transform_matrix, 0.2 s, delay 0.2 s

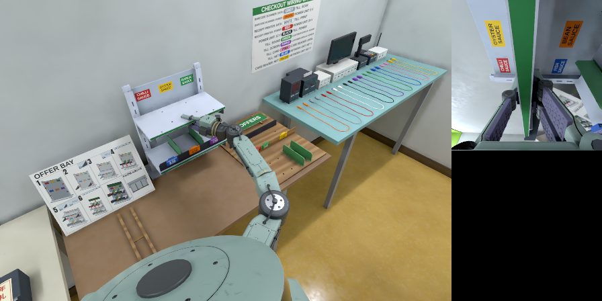R 993 90 346, 53 85 3, 2 2 -100, 12. Base. Camera 47 -69 983, 75 -1 -66, -5 -100 -5
matrix: 0.850 0.019 0.526 0.993 -0.526 0.022 0.850 0.090 0.004 -1.000 0.029 0.346; gripper: 0.012
base: 0.000 0.000 0.000

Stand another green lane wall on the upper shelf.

matrix: 0.850 0.015 0.526 0.980 -0.526 0.019 0.850 0.078 0.003 -1.000 0.024 0.343; gripper: 0.032
